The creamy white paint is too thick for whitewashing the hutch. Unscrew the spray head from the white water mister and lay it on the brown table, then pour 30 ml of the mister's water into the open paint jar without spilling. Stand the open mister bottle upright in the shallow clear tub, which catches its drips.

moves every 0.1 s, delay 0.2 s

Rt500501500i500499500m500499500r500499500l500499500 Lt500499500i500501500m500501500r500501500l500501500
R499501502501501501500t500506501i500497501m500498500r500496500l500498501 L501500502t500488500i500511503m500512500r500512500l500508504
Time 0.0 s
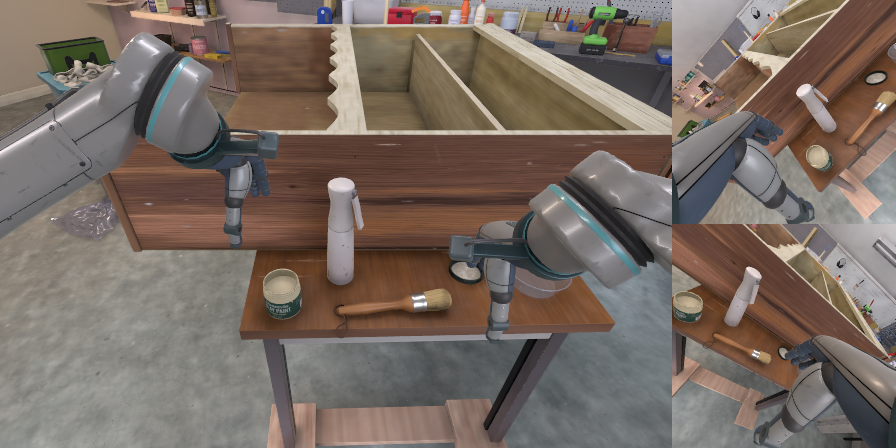C538 R550591326500600500513500599093t515490622i521603619m504605623r487605619l472601598e599532231 L474579350500600501487500401093t515510622i521397619m504395623r487394619l472398598e399568289

R498503505502501503500t501523503i500490503m500494501l500498501 L503501504i500510503r500512500
R496507510503503507500t500509501i500497501m500497500 L506501509t500491500m500504500r500509499
R494510516505505511500t501523500i500489503m500492501 L509502514500501500500m500503500l500500501e507493507
R493513520506506513500t500489498i500504499m500501500l500499501 L512503518t500495500r500501500l500502501e509493510
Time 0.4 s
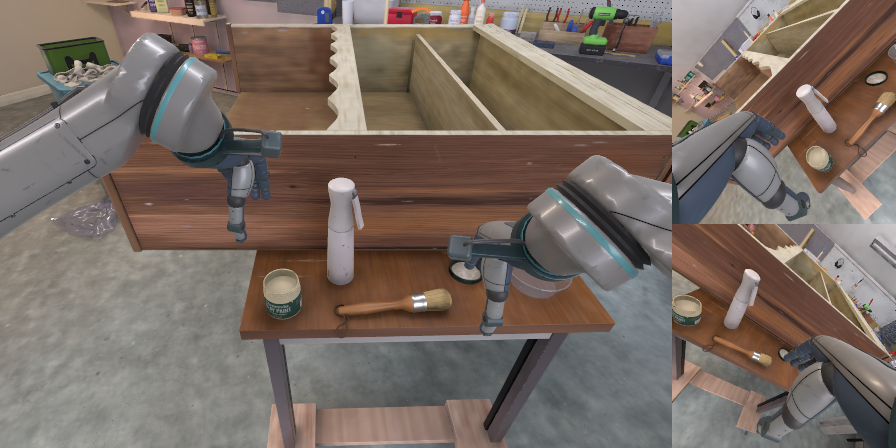C538 R549592327496600502514498599081t515503624i521597621m504601623r488602620l472600599e599532231 L475579352500600501487501401079t515499622i521406622m504405623r488406620l472406602e400567290

R492514522507506514500 L512503519500501500500t501483500i500507501m500506500e510490509
R492514522507507515500m500503499l501500500 L512503519t500494500i500505501m500502500
R491515521507507515500l500501500 L512503519500501500500t500505500i500499500
R491515521507506515500 L513503519m500499500
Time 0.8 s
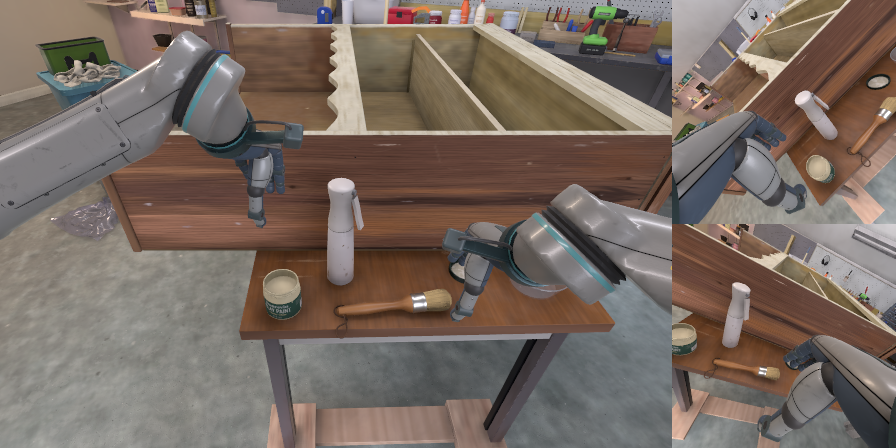C538 R545597336477597512524493597087t515498623i521599620m504601624r488601620l472599600e601537236 L480581359500600500486500401064t515488622i521411623m504409623r488407619l472408603e404563293

R491515521507507515500 L513503519501501499500
R492515521507507515500 L512503519
R491515522508507515500 L512502519500501500500
R491514522508507514500 L512502518500502500500
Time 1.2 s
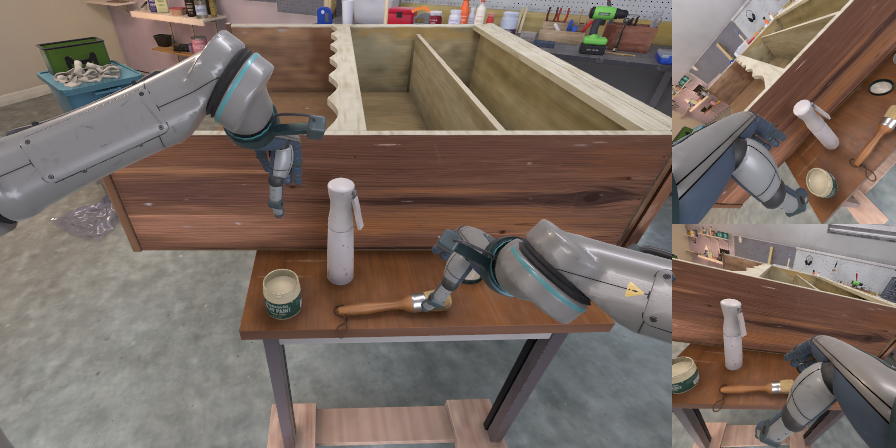C538 R541604346458587525536490593091t515494622i521600620m504601623r487601619l472599600e603543243 L486582368500600500484500401073t515496622i521408622m504408623r488407619l472408603e409558297

R490515521507507515500 L513503519
R490515522507507515500 L513503519
R490515522507507515500 L512503519501501500500
R491514521508507515500 L512503519
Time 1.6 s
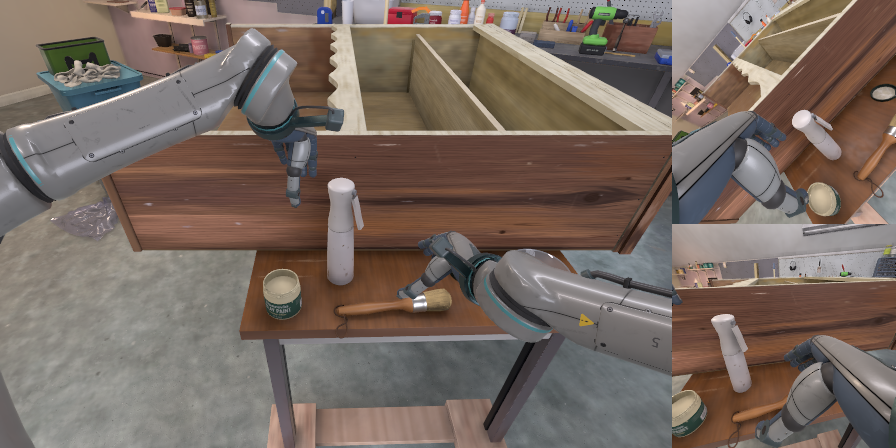C538 R536610356444573539547490588091t515494622i521600620m504601623r487601619l472599600e605554251 L492583376500600500482500402074t515497622i521408622m504408623r488407619l472408603e416555302

R491515521508507515500 L512502519500501500500
R490515522507507515500 L512502518500501500500
R489515522507507515500 L512503518
R488516524507507514500 L512503519501501500500
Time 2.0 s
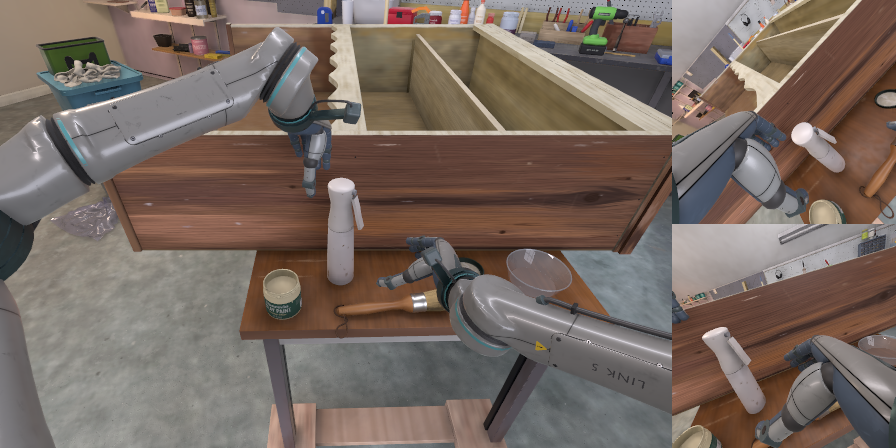C538 R532615365435557551557492582091t515494622i521600620m504601623r487601619l472599600e605571258 L497584383500600500481500402074t515497622i521408622m504408623r488407619l472408603e423553306

R485518527508507514500 L513502519
R480520529507506513500 L512503519500501499500
R476521530504504509500e465537518 L511503518
R478518525502503505500 L509502514500501500500
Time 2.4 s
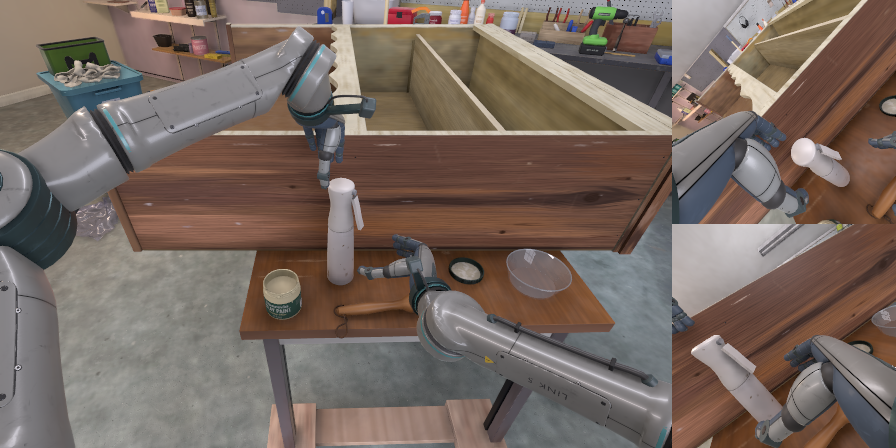C538 R525623378431534563567498574091t515494622i521600620m504601623r487601619l472599600e599590265 L503586393500600500479500402074t515497622i521408622m504408623r488407619l472408603e431552310

R483512516 L507501509
R491504508 L504500504
L501499501
R499500500
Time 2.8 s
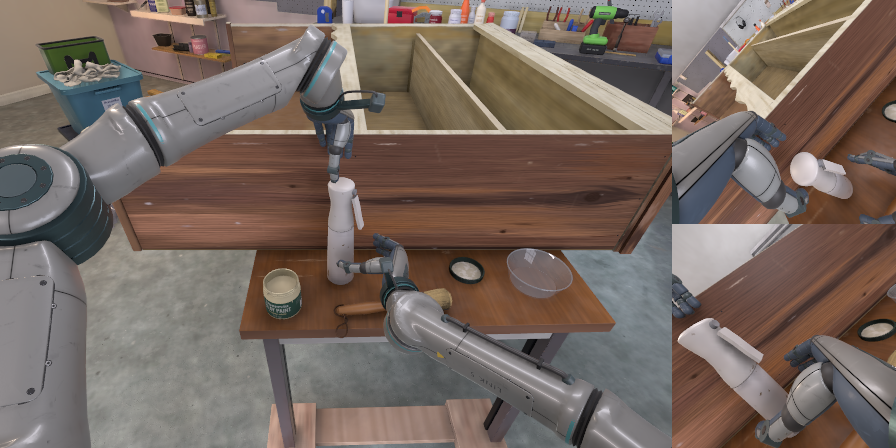C538 R518629387431528566569501572091t515494622i521600620m504601623r487601619l472599600e586601271 L506586398500600499478499402074t515497622i521408622m504408623r488407619l472408603e439552313

hold
hold
R498501502 L500503500
R496502506 L501507499
R491504511 L501512498
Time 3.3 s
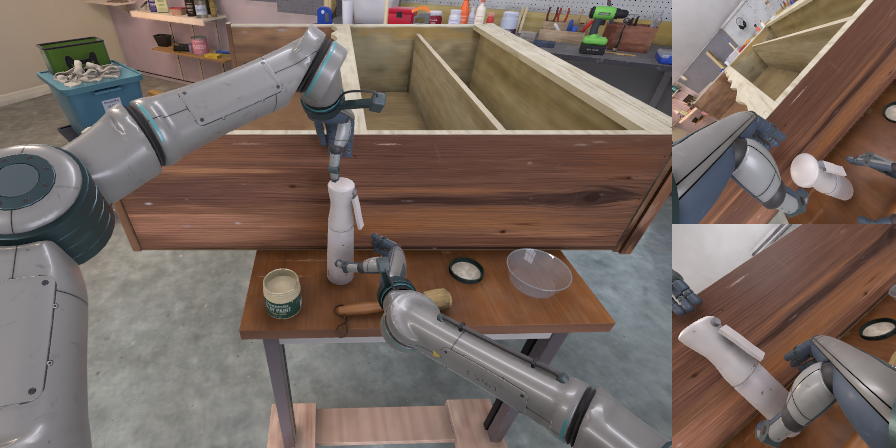C538 R517630388431528567569500572091t515494622i521600620m504601623r487601619l472599600e584601272 L507586398500600500478500402074t515497622i521408622m504408623r488407619l472408603e439552313

R486506516 L501515499
R483506519 L501516500
R482505519 L501515500
R483503517501500500500 L500514500
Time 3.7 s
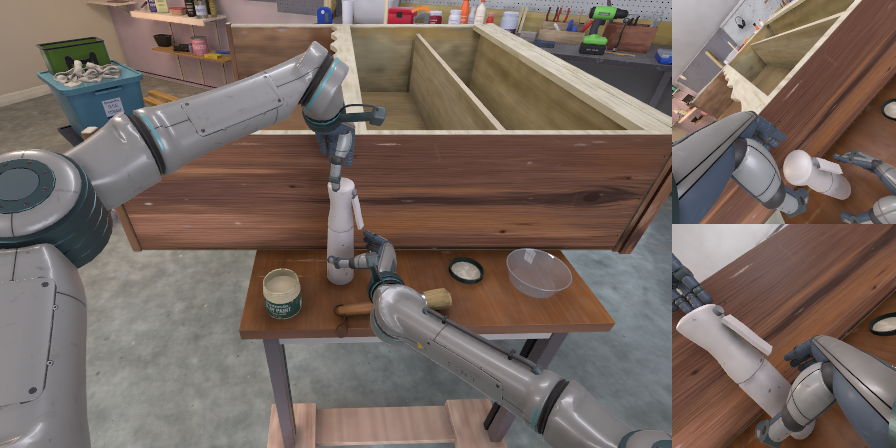C538 R512632393431528566569500572091t515494622i521600620m504601623r487601619l472599600e577603275 L507592398500600500478500402074t515497622i521408622m504408623r488407619l472408603e438554314

R484502516 L500514499
R487502513 L500512500
R490502508 L500508500
R496501504 L500504500
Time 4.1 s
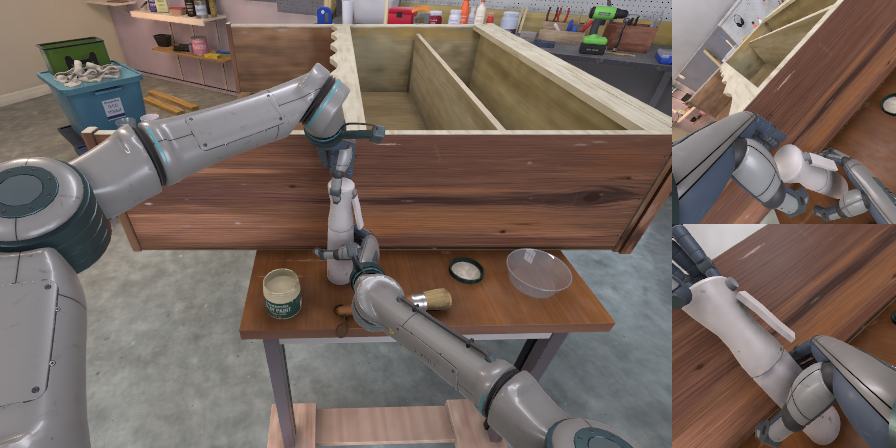C538 R505633401430527566569500572091t515494622i521600620m504601623r487601619l472599600e563604278 L507598398500600500478500402074t515497622i521408622m504408623r488407619l472408603e437556314

R499500501
hold
hold
Ri500499500m500499500r500499500l500499500
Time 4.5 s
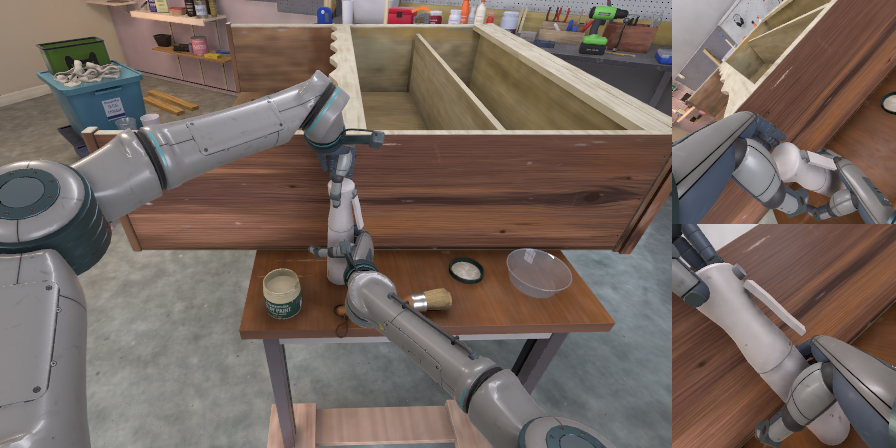C538 R503633402431527567569500572091t515494622i521600620m504601623r487601619l472599600e557604278 L507600398500600500478500402074t515497622i521408622m504408623r488407619l472408603e436557315

Rt502514500i500486503m500484500r500492501l500489505
Rt502520502i500481503m500481500r499480503l498491504
Rt504536501i502491502m498490503r499481502l499493503
Rt504534498i502481500m499491502r500484500l501490503
Ri501481499m500489501r501491499
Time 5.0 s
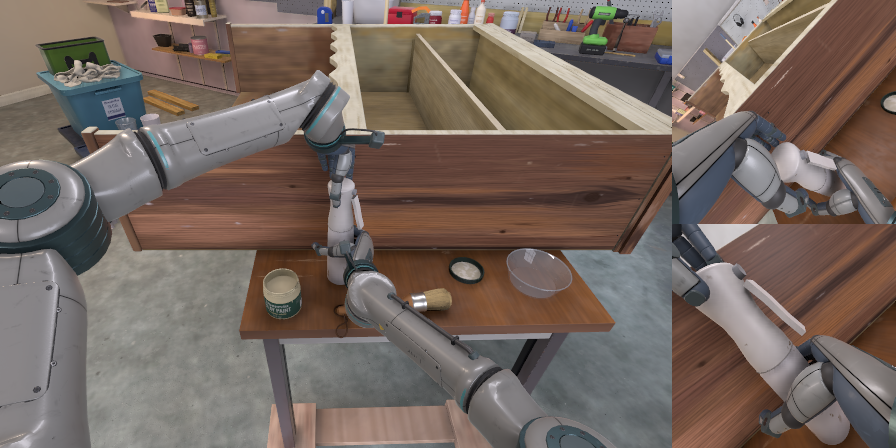C538 R503633402431527567569500572061t517510624i521586623m504585623r487587622l470591604e557604278 L507599398500600500478500402074t515497622i521408622m504408623r488407619l472408603e436557315

Rt501515497i501481499m501486500r501493498l502492502
Rt500518495i500481497m500486499r501493498l502493501
Rt500524493i500481497m500486498r500492498l502490501
Rt500533490i499481497m501486497r500491497l502491501
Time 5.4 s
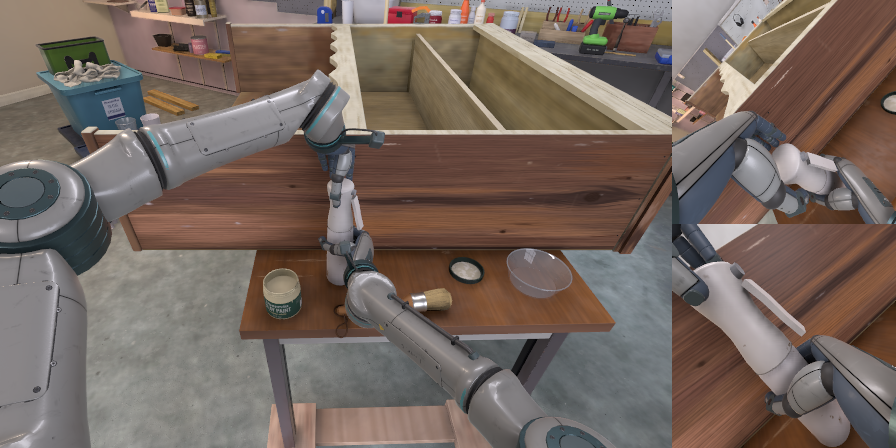C538 R503634402431527567569500572032t520527624i524575623m503572625r488576621l472582606e557604278 L507600398500600500478500402074t515497622i521408622m504408623r488407619l472408603e436557314

Rt500538487i498482496m501485496r500490497l501493501
Rt498539487i497482496r500490497
hold
Lt501493500i500506501m500507500r500507500l500506502
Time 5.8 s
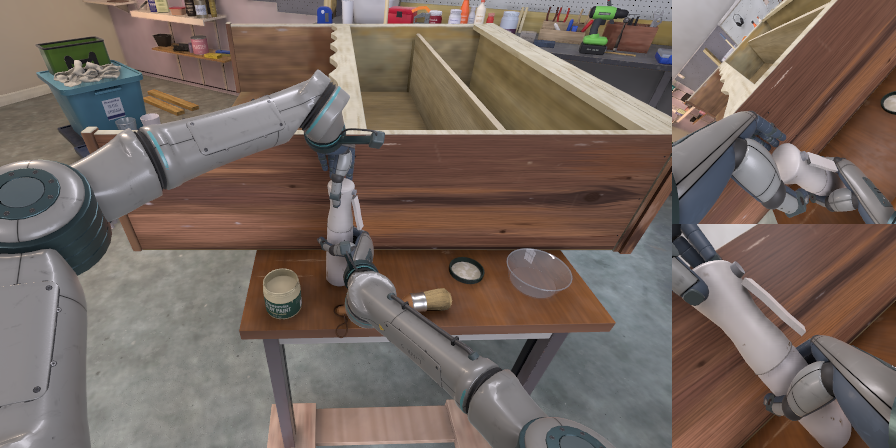C538 R503634402431527567569500572028t520525624i525571623m503566625r487572619l472579607e557604278 L507600398500600500478500402074t515497622i521408622m504408623r488407619l472408603e436557314

Lt503478500i500518501m500515500r500519500l499513504
Lt505461497i502514501m498508503r499516501l499513503
Lt505463495i501519499m499513500r499513501l501512502
L500500500t504461491i500519498m500515499r500512500
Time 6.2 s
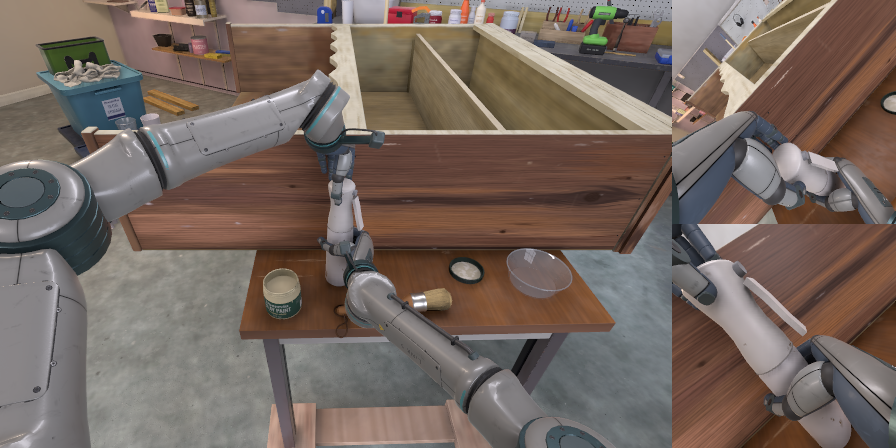C538 R503634402431527567569500572028t520525625i524570622m503566625r487572619l472578607e557604278 L507600398500600500478500402058t516488623i521415623m504416623r488416620l472414605e436557314

Lt503461489i500519498m501516497r501511499
L500501501501500500500t501461489i499519498m501517495
Lt500461489i499519498m501518494
L500502502t498460488
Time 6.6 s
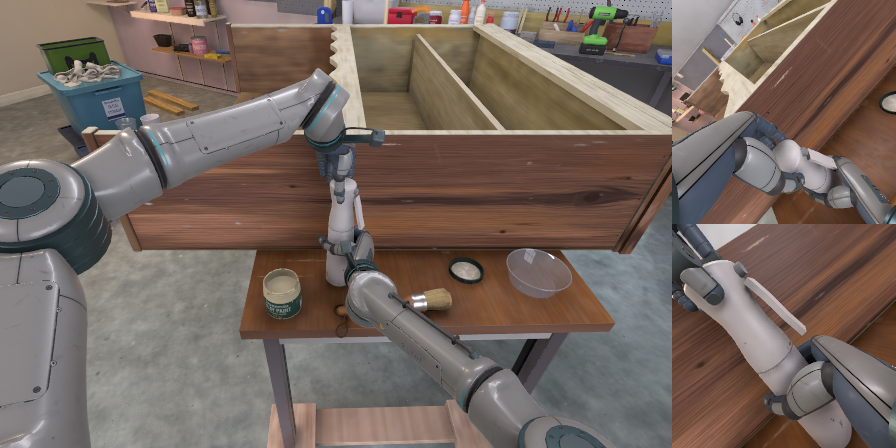C538 R503634403431527567569500572028t520525625i524571623m503566625r487571619l472578607e557604278 L507599397500600499478499402040t518478626i524421623m503425625r487435620l472426607e437556315

Lt497459488r500501500
hold
hold
hold
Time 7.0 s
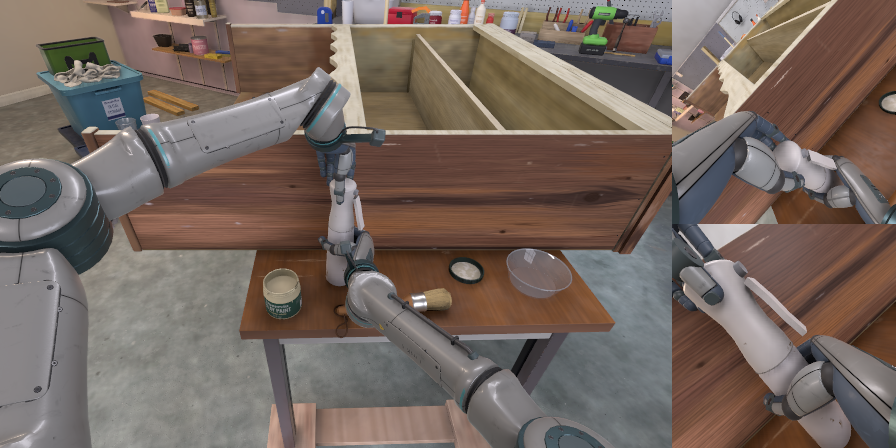C538 R503634403431527567569500572028t520525625i524571622m503566625r487571619l472578607e556604278 L507599397500600498478498402039t517479627i525423624m502427624r488437619l472426607e437556315

R498499499501499499500 L498501499504490500500
R498498498502499499500 L497500495505477499500
R499496496504500499500 L497498492506464498500
R500494496505500499500 L497496490507454497500
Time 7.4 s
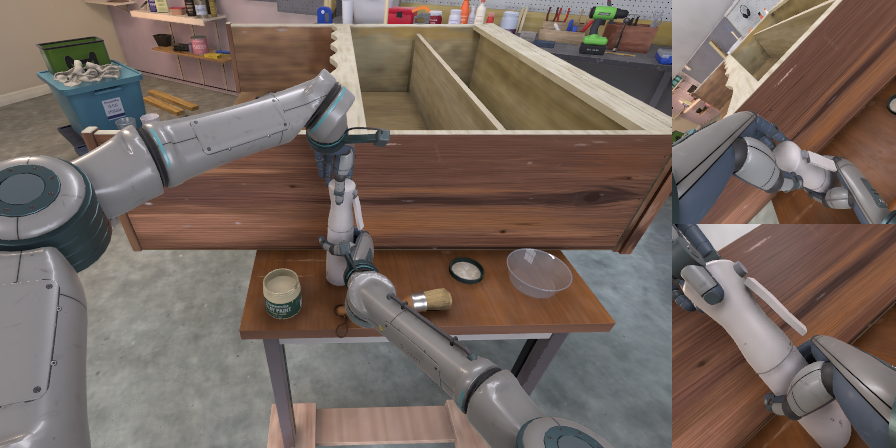C538 R503633402431527567569498572028t520525625i524571622m503566625r487572619l472578607e556604278 L507599396500600499489500401039t513479627i525423624m502426625r488437619l472426607e437555314

R501494496506501499500 L496496490507449496500t510459488i497514498m501519494r500503499
R501495497506501498500r502500501l501499500 L496496490506448495500t520460490i497510499r501508498
R500495497505501498500t501539487l502496500 L495496489505447494500t524461490i497509499r501512497
R500495497505502499500r502498501l503494501 L496496489504447493500m500520494r501510497
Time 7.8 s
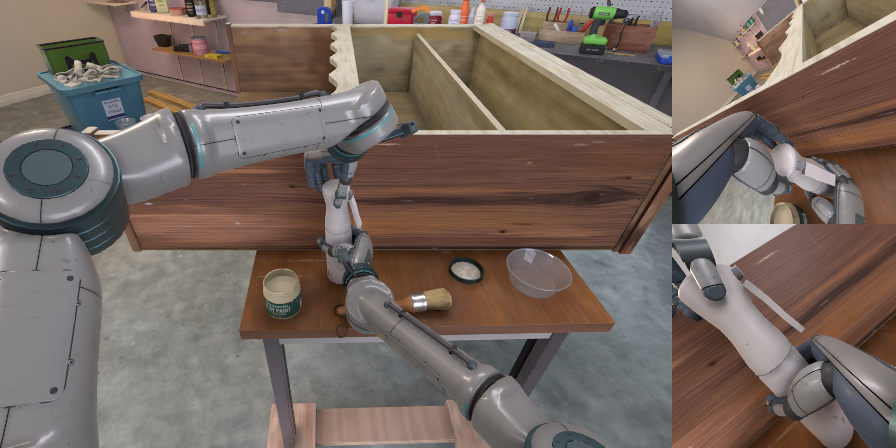C538 R502632401431524568568491573028t517525624i525570622m503566625r487572619l472580607e558606278 L506598393503600508545505411037t499477625i526428623m504424625r487432621l472426607e445549313

R499495496506501499500t501538487r501495501 L496497489504448492500t510459488i497513498r501505498
R499495495507501498500r500492500l502493501 L496497489504448491500t504459488m501517494r500500499
R500495496507501498500r500491498l502489501e502506497 L495498489503449490500
R500495496506500498500e502506498 L495498489502450489500
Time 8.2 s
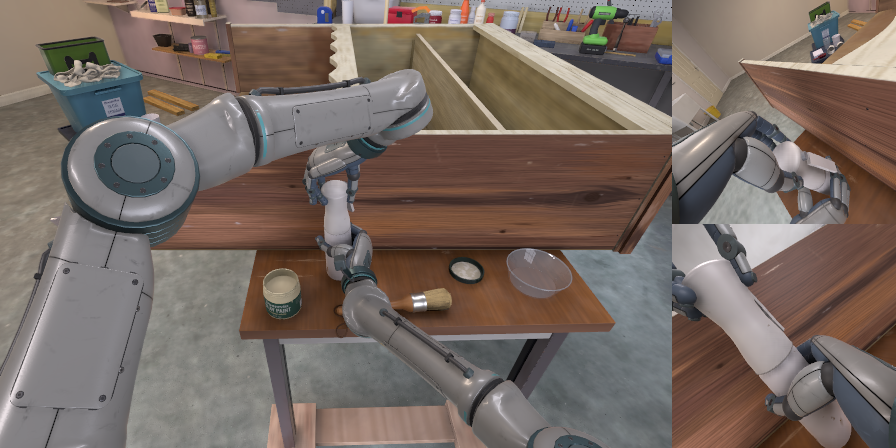C538 R502629400432519570568483571028t518526624i525571622m503567625r489574621l473580607e559607277 L504596388506598518598498480039t514479627i525424624m503426625r488440619l472426607e462546313

R500495496506500498500r499499498l500501500 L495498489501450487500
R500495496506500498500r498500498 L495499488501450485500
R500495497506500499500r498500498 L495500488500452485500
R499495496506500498500r499498498l501498500 L494500488499451484500
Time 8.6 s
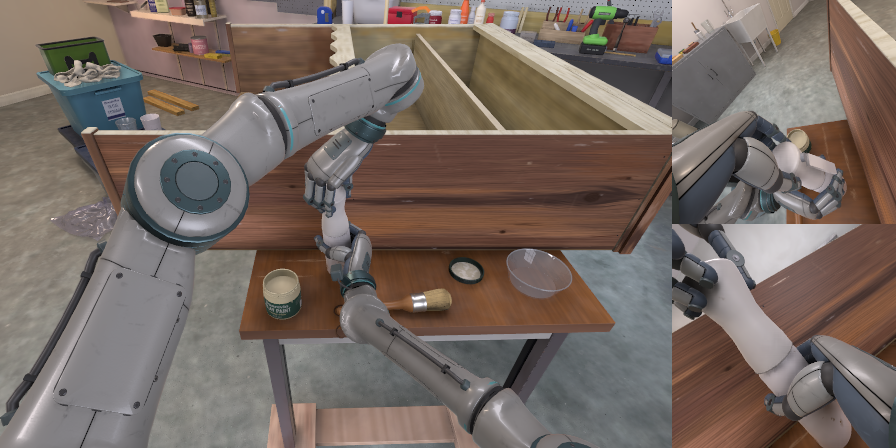C538 R501628398432515572568475569028t519525624i525570622m503566625r488572620l472579607e560609276 L502595384507596526588482544039t512479627i525424623m503426625r487438619l472426607e471550314

R499495497506501498500r500496499l501496501 L495501488499454483500e458516510
R499495497506500498500r501494500l501494501 L495501488499456482500
R498495497505500498500 L495501490498463484500
R499495498504500499500 L496500492498472488500
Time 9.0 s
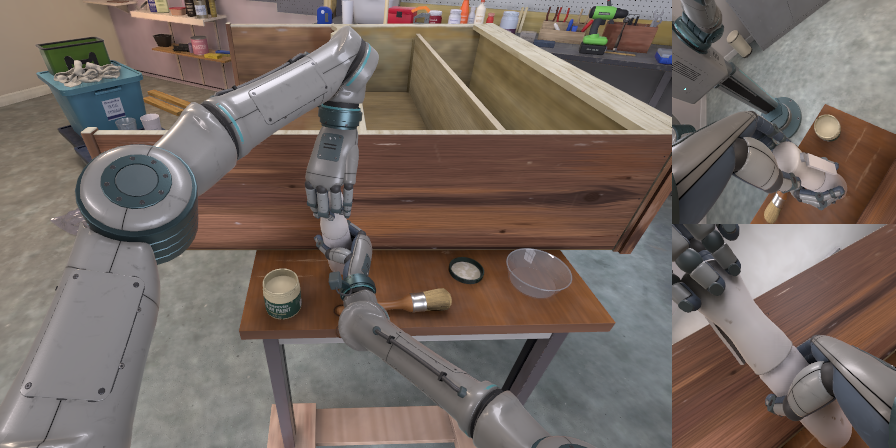C538 R501625397433510574567466566028t517526624i524570622m503566625r486573618l472581607e560610276 L500594379510593535522463590039t512479627i525424623m503425625r487438619l472426607e459554317

Rr501498501l501499500 L499500495498484493500
R501498500501500500500r502497501l501498500 L500501497498494496500
Rr502495501l502497500
Rr502493500l502494501
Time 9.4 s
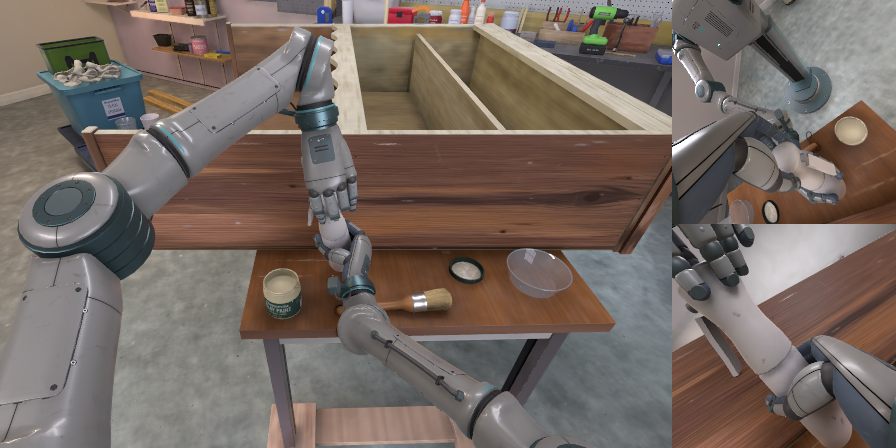C538 R501624396433507574567462564028t517526624i524570622m503566625r487574620l472581607e560610276 L500594377511591539484463591039t511479627i525424623m502425625r487438619l472426607e443562319

R499498500r501491498l501494501 Lt504473494i500499500m500505499r500496500l501497500
Rr500492497l501493501 Lt498512498i501487500m499482501r500488500l500484497
Lt495536493i501483498m500480500r501481502l500484496
Lt496535494i499481496m501481499r502481501l500487496
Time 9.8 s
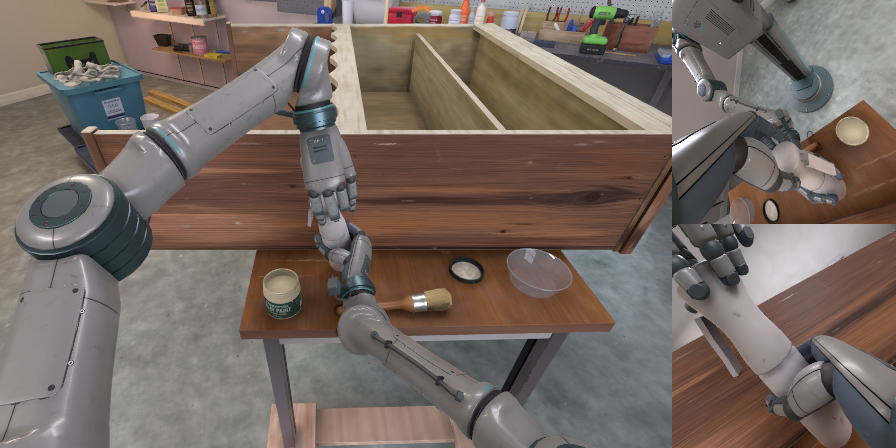C538 R501624396433507574567462564028t517525624i525570622m503566625r489573621l473580607e560610276 L499594377511591539483463591040t511478627i525423623m502424625r487436619l473425607e442563318

Lt498524494i498492499m501489498r501481500l499492497
Lt500500498i497500500m501498498r499484499
L500499500500500500500t501491500i497503501m501502499r499491499
Lt501490501m501503499
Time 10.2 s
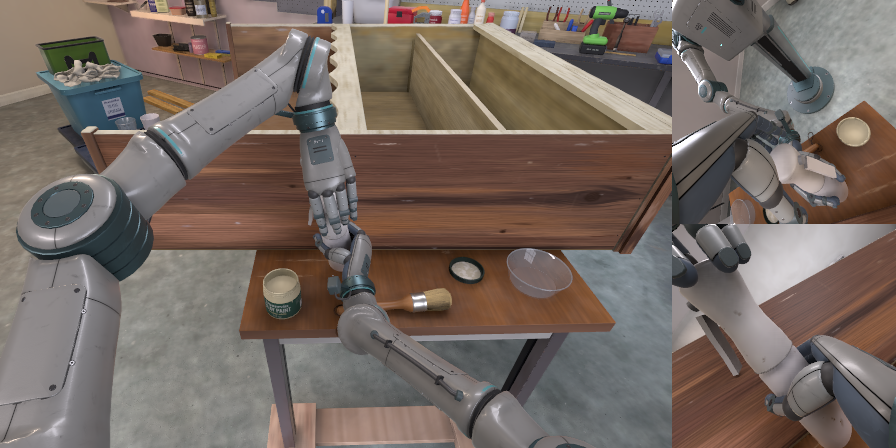C538 R501624396433507574567462564028t518525624i524570622m503566625r488572619l473579607e560610276 L499594377512592538484464592093t507511621i525402621m503402624r488413620l472408603e443563318

Lt501494501
Lt501497501i499500500
Lt500498500
hold
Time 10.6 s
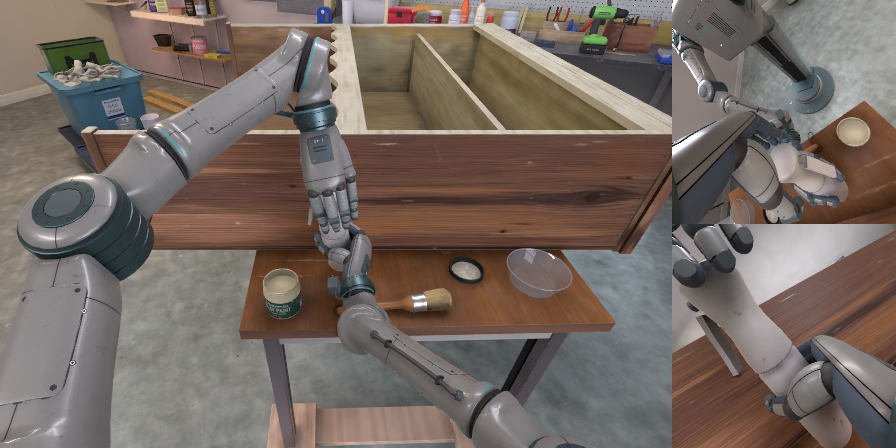C538 R501624396433507574567462564028t518525624i524570622m503566625r488572619l473579607e560610276 L499594377512592538483464592081t508501622i522405622m504405623r487404619l472405602e443562319

Lt500499500
hold
L500500499501508503500
L500500500503518508500
L500499500505530513500
L500499500506540517500
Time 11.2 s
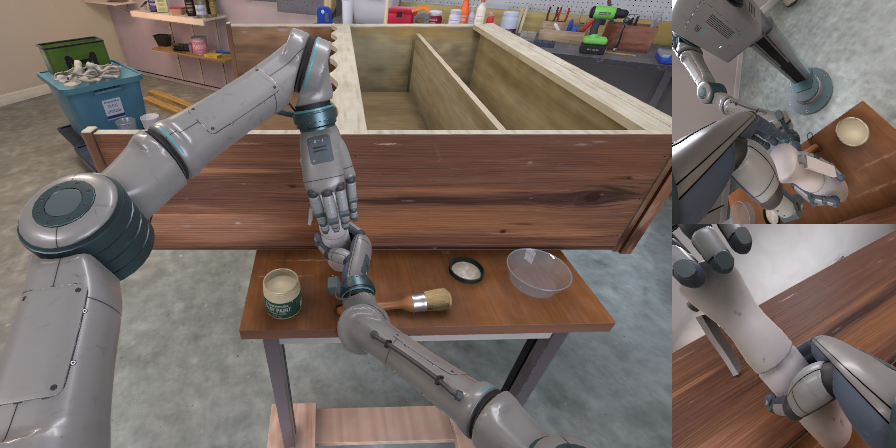C538 R501624396433507574567462564028t518525624i524570622m503566625r488572619l473579607e560610276 L499594377512592538485464592079t508499622i521405622m504405623r487404619l472405602e444562318

L500499500506546520500
L500499500506547521500
L499499501506546520500
L499499501506547520500
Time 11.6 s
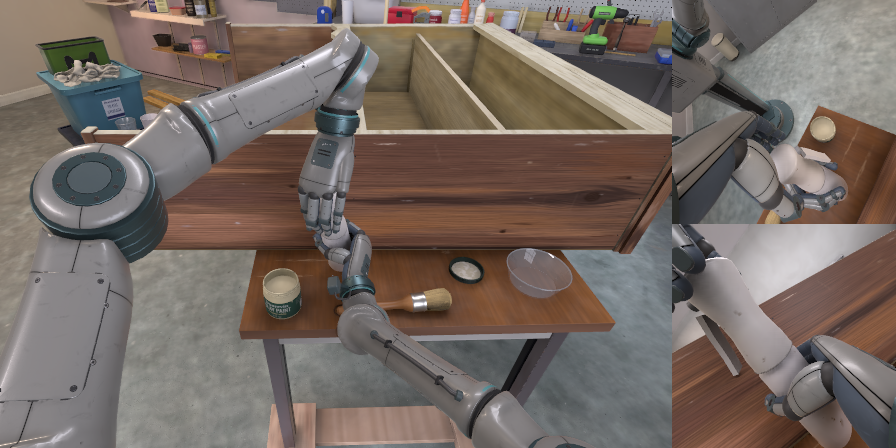C538 R501624396433507574567462564028t518525624i524570622m503566625r488572619l473579607e560610276 L499594377511592538548461579079t508499622i521405622m504405623r487404619l472405602e452552316

L500499501506546520500
L500499501507546520500
L501499501507547520500
L501499500506546519500e472497493
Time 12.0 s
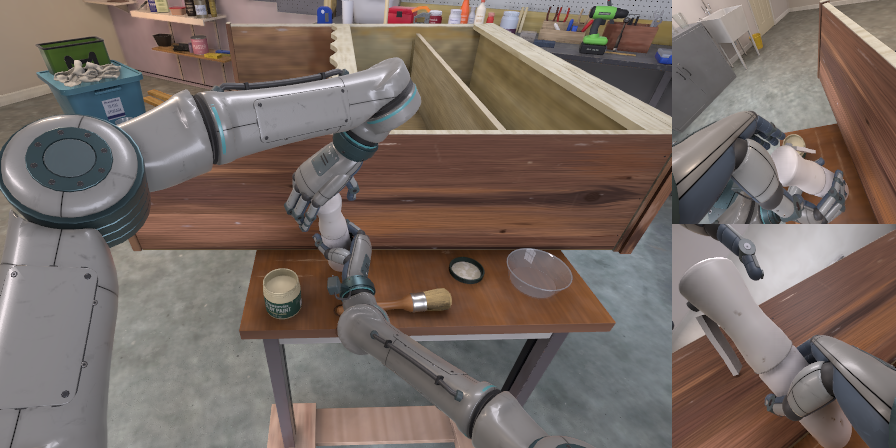C538 R501624396433507574567462564028t518525624i524570622m503566625r488572619l473579607e560610276 L499594378511592539595480522079t508499622i521405622m504405623r487404619l472405602e451545311

L501500500506545519500
L501500500506546519500
L501500500506546520500
L501500499506546520500
